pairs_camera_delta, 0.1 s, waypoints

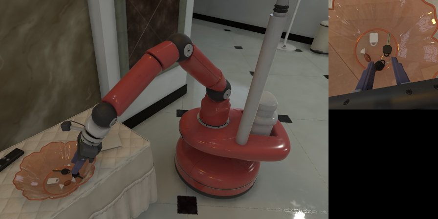R -301 189 782, -54 77 34, -30 -55 78, 36. Camera 656, 3 -82 -57

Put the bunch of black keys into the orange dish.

position x=+4 y=-15 z=-10 rotation rx=-0.3 ry=-0.2 rz=+0.4
